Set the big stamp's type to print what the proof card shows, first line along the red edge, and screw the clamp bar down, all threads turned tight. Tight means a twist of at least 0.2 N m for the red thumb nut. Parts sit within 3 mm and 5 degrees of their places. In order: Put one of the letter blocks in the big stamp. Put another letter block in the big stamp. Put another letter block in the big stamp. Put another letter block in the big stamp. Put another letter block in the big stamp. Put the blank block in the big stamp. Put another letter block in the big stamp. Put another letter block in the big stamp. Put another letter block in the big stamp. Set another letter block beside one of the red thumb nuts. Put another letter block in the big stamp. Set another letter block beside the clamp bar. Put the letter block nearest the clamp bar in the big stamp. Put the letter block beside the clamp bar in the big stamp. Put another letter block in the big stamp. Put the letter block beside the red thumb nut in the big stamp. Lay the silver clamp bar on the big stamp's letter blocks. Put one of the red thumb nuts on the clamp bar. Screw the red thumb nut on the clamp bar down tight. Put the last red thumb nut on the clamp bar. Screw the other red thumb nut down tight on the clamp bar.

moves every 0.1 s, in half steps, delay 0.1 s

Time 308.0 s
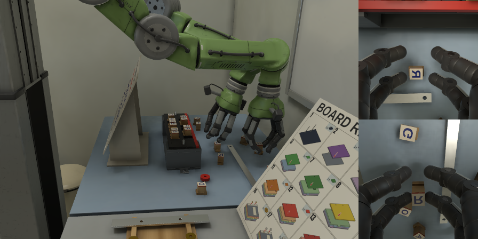C521 R561597443500600500401500488013t518485646i518515647m482515647r482485647e486520425 L528598465463593497489499599028t519522646i518478647m482478647r482522646e486505490

L498498500
hold
Rr500504499
hold
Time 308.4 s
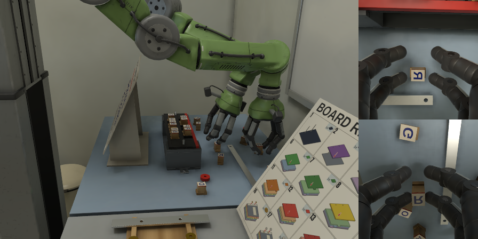C521 R561597443500600500401500489013t518485646i518515647m482515647r482485647e486520425 L529598465463593496489500599028t519522646i518478647m482478647r482522646e486505490

hold
R496508500498500500500 L498512502
R494518500 L498524502
R496526502 L498524502
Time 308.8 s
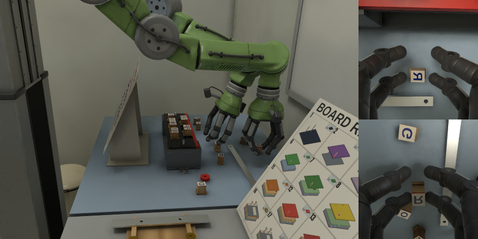C521 R560598443500600500401500489013t518485646i518515647m482515647r482485647e486520425 L528600465463593496489500599028t519522646i518478647m482478647r482522646e487505490

R498526502 L498516500
R498522500
R496516500 L496500502
R498506500r500505498
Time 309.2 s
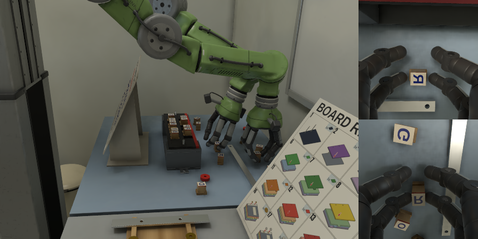C521 R560604443500600500401500488013t518485646i518515647m482515647r482485647e488519426 L529603465463593496489500599028t519522646i518478647m482478647r482522646e491503489

Rm500496498
hold
Rr500504499
hold
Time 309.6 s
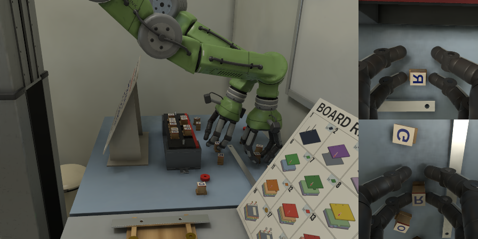C521 R560604443500600500401500489013t518485646i518515647m482515646r482485646e488519426 L529603465463593496489500599028t519522646i518478647m482478647r482522646e491503489

hold
R498498502m500496499
hold
hold
R498498500
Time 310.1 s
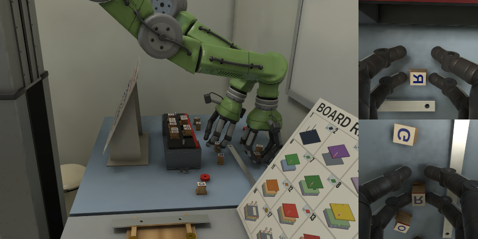C521 R560604443500600500401500489013t518485646i518515647m482515646r482485647e488519426 L529603465463593496489500599028t519522646i518478647m482478647r482522646e491503489

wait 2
Rt500497500i500503500m500499499r500501499 Lt500498500i500503500m500503500r500498500
Rt500493500i500507500m500503499r500497499 Lt500495500i500505500m500506500r500496500
Rt500494500m500505499r500496499 Li500505500
Rm500505500r500495499 Lt500496500i500504500r500496500
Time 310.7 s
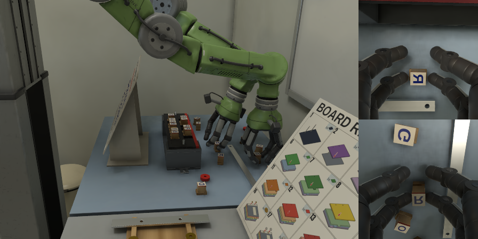C521 R560604443500600500401500489022t518481647i518519647m482517646r482484646e488519426 L529603465463593496489500599021t519519646i518481647m482482647r482519646e491503489

Rr500496501 Li500504499m500504499
Rm500502501r500497501 Lt500494498i500511496m500511496r500490497
Lt500490496i500516493m500517493r500484494
Lt500501500i500497501m500499500r500498500
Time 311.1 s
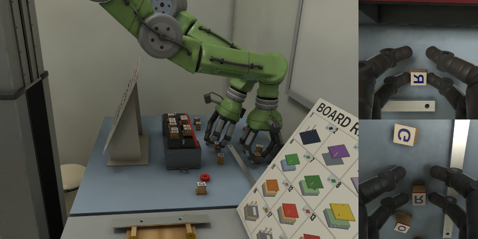C521 R560604443500600500401500489027t518479647i518521647m482521646r482479646e488519426 L529603465463593496489500599012t519515646i518487646m482485646r482517646e491503489

R498496502
R498488502
R496476500 L494492502t500502501m500501500r500497500
R492458492500492500500 L494466502500512500500e472526507
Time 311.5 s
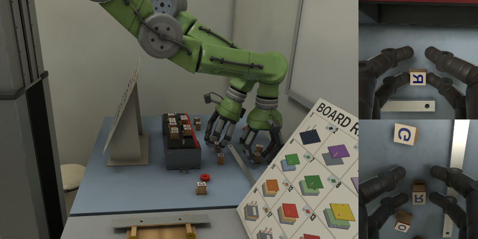C521 R560604443500600500401500489027t518479646i518521647m482521647r482479646e488519426 L529603465463593496489500599013t519515646i518486646m482483647r482517647e491503489

R489442481500478500500 L490436504500528500500m500502500r500497500
R478442455500450500500 L478408507502556498500
R467454430500424500500e461526468 L459400516506580498500m500503499e438510491
R461462420500408502500 L441410527508596498500r500497499
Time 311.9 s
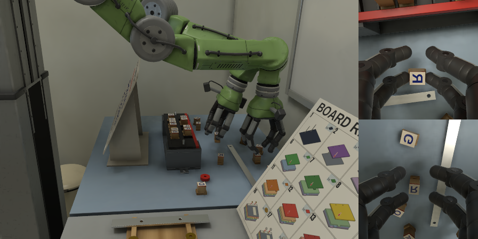C521 R559594438501600500404500471027t518479647i518521647m482521647r482479646e482521423 L528592466464593504509500600015t519516646i518484646m482482647r482516647e481509490

R462468418500402502500 L424432537508602498500m500504499
R463472420498404502500 L410460546508604498500
R465472424498412500500 L404478554508602498500m500504499
R469476437500430500500e485504487 L397492558506596498500e361542562
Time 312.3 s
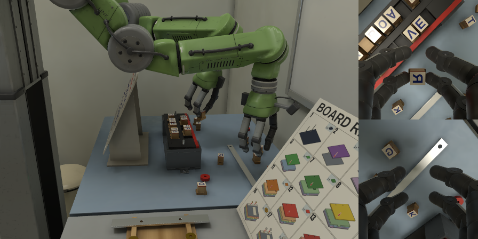C521 R550586420501600500449501414027t518479646i518521647m482521647r482479646e472526415 L511577475483593531578493563015t519516646i518484646m482483647r482516647e451518496

R476482451500452502500 L403500556506586498500r500497498e369534572
R487490473498476502500 L428512543504562498500m500505498
L459524526504536500500
L483520511
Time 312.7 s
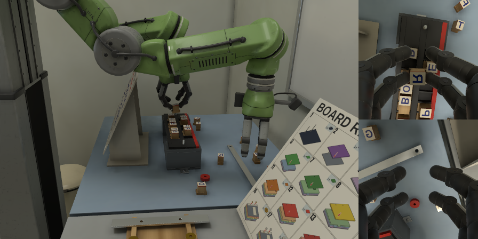C521 R546583411500600501476501403027t518479646i518521647m482521647r482479646e469526413 L496577484503593537598489518015t519516646i518484646m482483647r482516647e433523507

R502500500500500500500 Lr500496499
L498500500500502500500m500505499
R496498500 Lr500495499
hold
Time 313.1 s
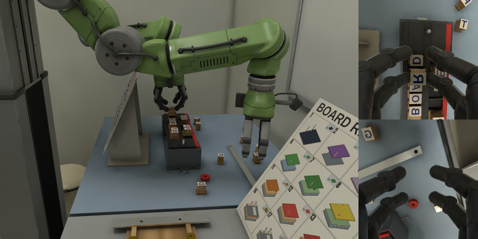C521 R547583411500600500477500403027t518479646i518521647m482521647r482479646e469526413 L494580485506592538599490510015t519516646i518484646m482484647r482517647e430525509

hold
hold
L498500500
Lm500505498r500494498
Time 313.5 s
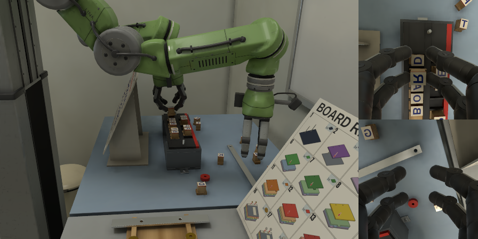C521 R546583411500600500477500403027t518479647i518521647m482521647r482479646e469526413 L494580485506592538599489510015t519516646i518484646m482484647r482517647e430525509

hold
L498500500
hold
Lr500494498
hold
L500510502
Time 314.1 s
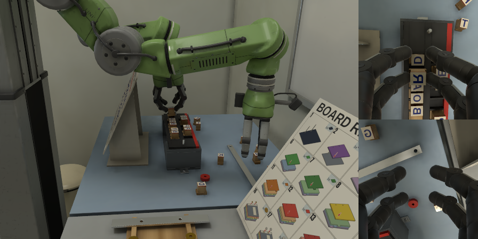C521 R546583411500600500477500403027t518479646i518521647m482521647r482479646e469526413 L494580485506592538599490510015t519516646i518484646m482484647r482516647e430525509

L500524502498502498500m500506498
L500528502r500493498
L498522500
L496514500500500498500
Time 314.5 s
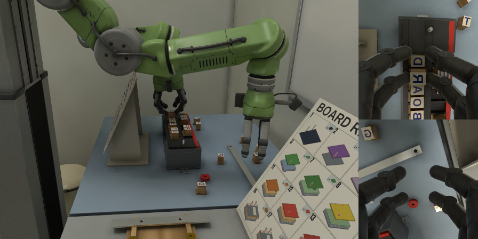C521 R546583411500600500477500403027t518479646i518521647m482521647r482479646e469526413 L494584485507593537599489510015t519516646i518484646m482484647r482516647e429526509

hold
L496504500
L494502500
L496504502500500504500
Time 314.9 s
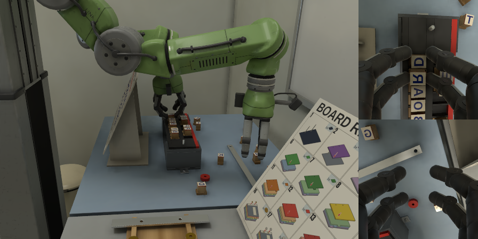C521 R546583411500600500477500403027t518479646i518521647m482521647r482479646e469526413 L494586485507592537599488510015t519516646i518484646m482484647r482516647e429527510

L502506502500500510500
L504506502500500510500
Lm500507498
L498498500r500493498
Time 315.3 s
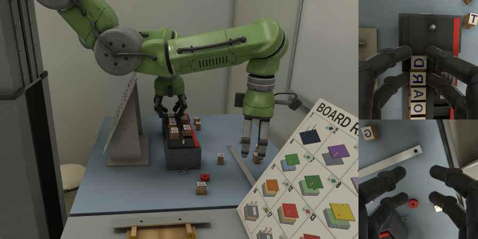C521 R546583411500600500477500403027t518479646i518521647m482521647r482479646e469526413 L494587485503593537599493510015t519516646i518484646m482484647r482516647e431526508

hold
hold
hold
Lm500507497
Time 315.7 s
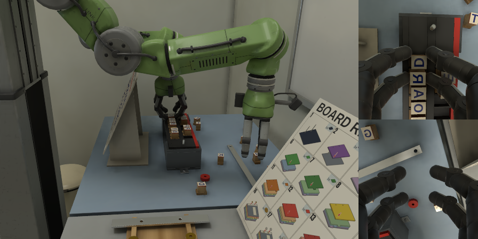C521 R546583411500600500477500403027t518479646i518521647m482521647r482479646e469526413 L494587485502593537599493510015t519516646i518484646m482484647r482516647e431526508

hold
Lt500504500i500496500m500503497r500497497
Li500495500m500501498r500498498
Li500496500m500501498r500499498
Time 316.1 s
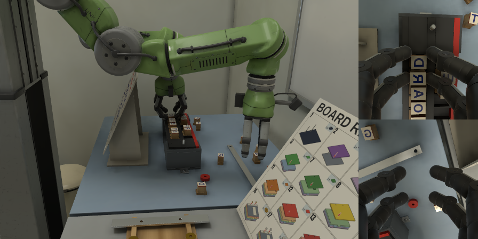C521 R546583411500600500477500403027t518479646i518521647m482521647r482479646e469526413 L494587485502593537599493510017t519517646i518484646m482484646r482516647e431526508

Lm500500499r500499499
Lt500501500r500500499
Lm500499500r500501500
L498496500
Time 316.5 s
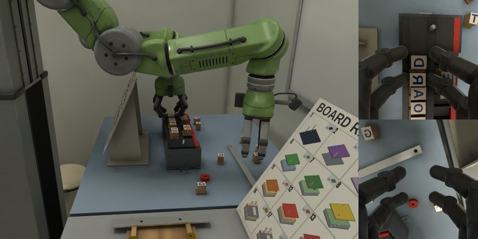C521 R546583411500600500477500403027t518479646i518521647m482521647r482479646e469526413 L494587485502593537599493510024t519520646i518480647m482482645r482517645e431526508

L498490500m500499501r500501501
L500480500500498500500m500498501r500502501
L504462498500492500500m500498501r500502501
L516456491500474500500
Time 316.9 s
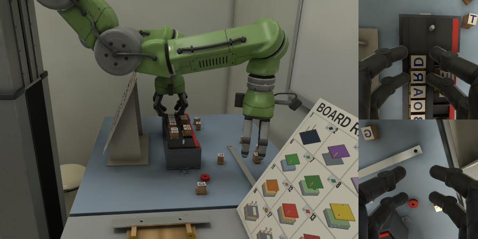C521 R546583411500600500477500403027t518479646i518521647m482521647r482479646e469526413 L495584485502593537599493511025t519520646i518480647m482481646r482519646e432525508

L543474478500438500500
L566494467500406502500
L574506465498390502500
L567510469498386500500
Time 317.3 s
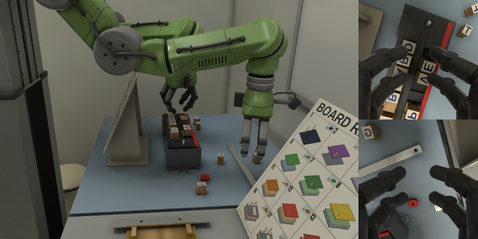C521 R546583411500600500477500403027t518479646i518521647m482521647r482479646e469526413 L504580480484593534582494557025t519520646i518480647m482480646r482520646e452516497

L559512473498386500500
L553510476498386500500
L549510478498384498500e568474509
L549512478496384498500e547486518
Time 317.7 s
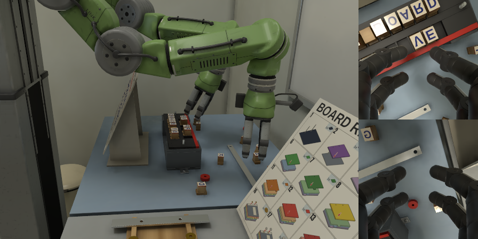C521 R547583411500600500477500403027t518479646i518521647m482521647r482479646e469526413 L517582473463592510514495599025t519520646i518480647m482480646r482520646e470507495

L547512478496384498500e529494523
L547512480498384498500e511500527
L545514478498384496500
L541514478498384496500
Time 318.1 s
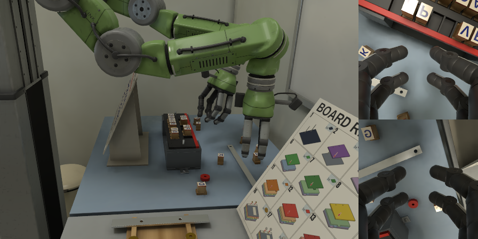C521 R546583411500600500477500403027t518479647i518521647m482521647r482479646e469527413 L526584468467593483444495583025t519520646i518480647m482480646r482520646e475506499

L541514478498384496500
L541514476498384496500
L541514474500386496500
L543512472500386496500
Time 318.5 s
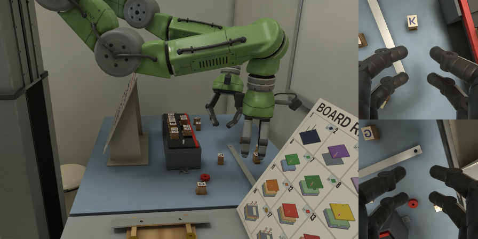C521 R546583411500600500477500403027t518479646i518521647m482521647r482479646e469527413 L538588462495593463400496505025t519521646i518480647m482480646r482520646e467510502

L545514470500384496500
L547514468502384494500
L550516466502384494500
Re502498500 L554516464502388494500e524496451
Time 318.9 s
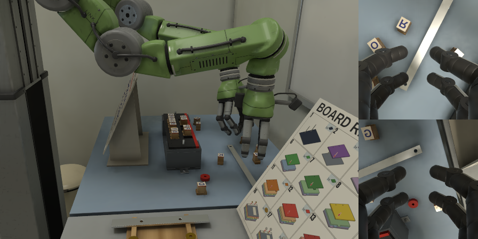C521 R546583411500600500477500403027t518479646i518521647m482521647r482479646e469527413 L547590457520593471422497437025t519521646i518480647m482480646r482520646e464511499

L552518464502400496500
L550516464502410496500
L541522470502426496500
L529528479502444496500
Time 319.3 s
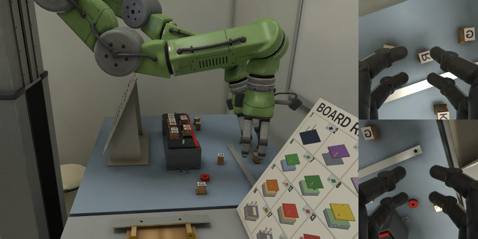C521 R546583411500600500477500403027t518479646i518521647m482521647r482479646e469527413 L559594450535593494485499401025t519521646i518480647m482480646r482520646e473507487

L512522491502468498500
L500508496
L494502502500498498500
hold
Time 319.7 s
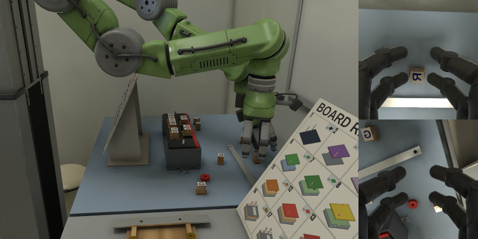C521 R547583411500600500477500403027t518479646i518521647m482521647r482479646e469527413 L564598447536593504512500401025t519521646i518480647m482480646r482520646e482502479

hold
Re504496500 L494510502500504498500t500501500i500498500m500498500r500502500e496516502
L494522502500506498500
L494524502500506500500t500501500
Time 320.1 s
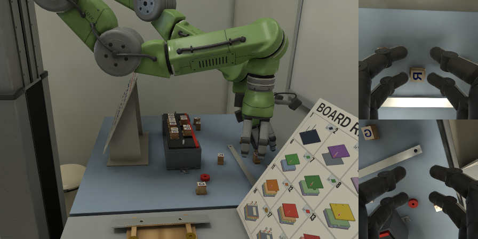C521 R546583411500600500477500403027t518479646i518521647m482521647r482479646e469526413 L564599448537593504511500401025t519521646i518479647m482480646r482520646e482503479

L498514502
hold
hold
hold
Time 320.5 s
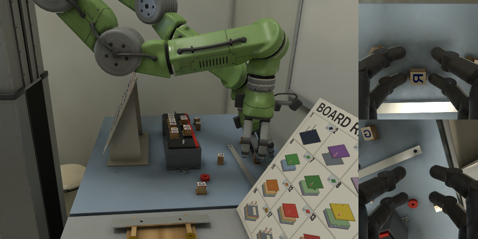C521 R546583411500600500477500403027t518479646i518521647m482521647r482479646e469526413 L563603448537593503509500400028t519522646i518478647m482478646r482521646e483504479

L496498502
hold
hold
hold
hold
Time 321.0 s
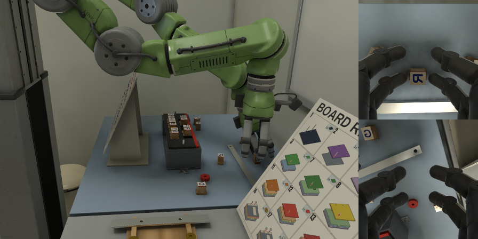C521 R546583411500600500477500403027t518479646i518521647m482521647r482479646e469526413 L563603448537593503509500400028t519522646i518478647m482478646r482522646e483504479

L496496504
L496494504
hold
hold
hold
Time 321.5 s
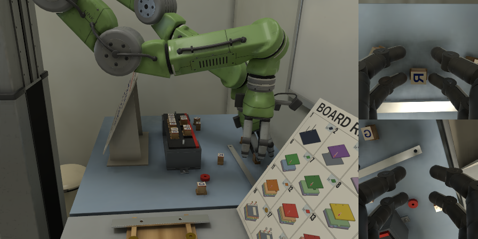C521 R546583411500600500477500403027t518479647i518521647m482521647r482479646e469526413 L563603448537593503509500400028t519522646i518478647m482478646r482522646e482504479

Lt500498500i500503500m500502500r500498500
Lt500495500i500505500m500504500r500495500
Li500505500
Lt500496500i500504500m500504500r500496500
Li500503499r500497499
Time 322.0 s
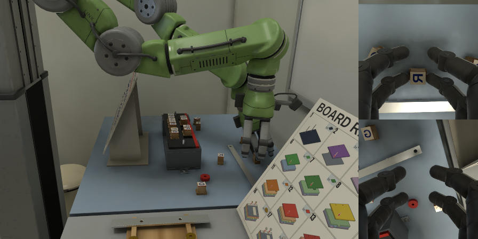C521 R546583411500600500477500403027t518479646i518521647m482521647r482479646e469526413 L563603448537593503509500400018t519517646i518483647m482482646r482517646e482504479

Lt500493497i500511496m500510496r500489496
L496494502t500489495i500518493m500517493r500482493
L492474504500508500500i500514494e469524521
L482450507500518500500t500497499i500505498m500513495r500487495e442550539
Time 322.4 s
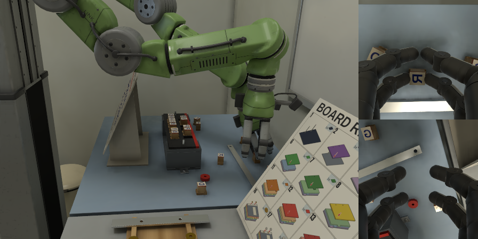C521 R546583411500600500477500403027t518479646i518521647m482521647r482479646e469526413 L563601448537593503507500400000t519508643i518495642m482484645r482514646e480506480

Re504502500 L459442516498534500500t500508504i500489505m500501501r500501501e417562556
L437444523496548500500
L419452528496562500500m500502501r500501501
L411454530494576502500
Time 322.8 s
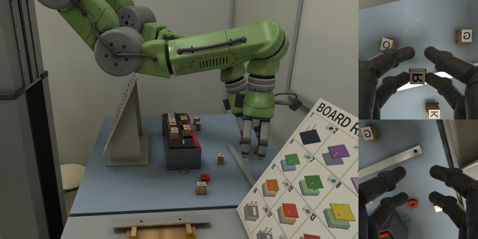C521 R546583411500600500477500403027t518479646i518521647m482521647r482479646e469526413 L552589451536592489475498403013t519515647i518486647m482483647r482517647e461518493

L402462534496584504500m500503500
L402466534496588504500
L403468532496590506500r500498500
L401468530496590508500m500503499r500498499
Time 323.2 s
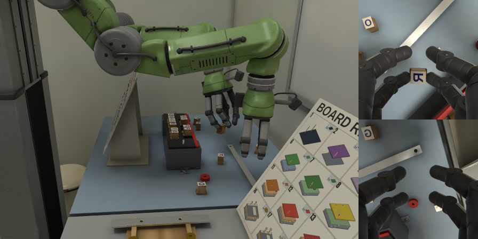C521 R546583411500600500477500403027t518479646i518521647m482521647r482479646e469526413 L531582457521592468424495435015t519516647i518485647m482484647r482518647e446521504

L399470530496584508500r500497499
L401472530498574506500
L415484526500560506500r500497499
L443506518500538506500m500503499r500496499
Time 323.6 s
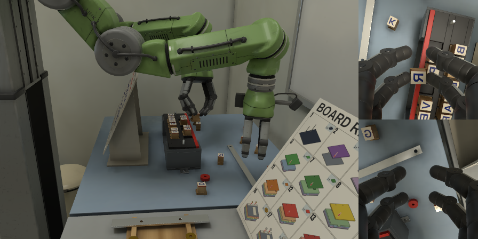C521 R546583411500600500477500403027t518479646i518521647m482521647r482479646e469526413 L511576463499592461402492482015t519516647i518485647m482484647r482517647e437520508

L470518509500520506500
L488512503500508504500
hold
Lm500503498r500495498
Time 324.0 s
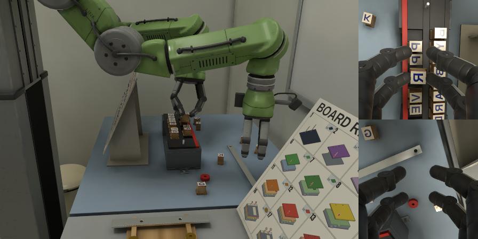C521 R546583411500600500477500403027t518479646i518521647m482521647r482479646e469526413 L508579464494592461401489491015t519516647i518485647m482484647r482517647e437521509

hold
hold
hold
L498502500m500504499
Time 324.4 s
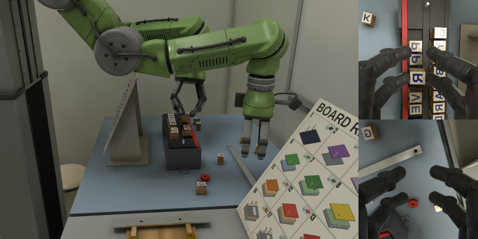C521 R546583411500600500477500403027t518479646i518521647m482521647r482479646e469526413 L507579464493592461401489491015t519516647i518485647m482483647r482516647e437521509

Lm500505499
hold
L498498500r500495499
hold
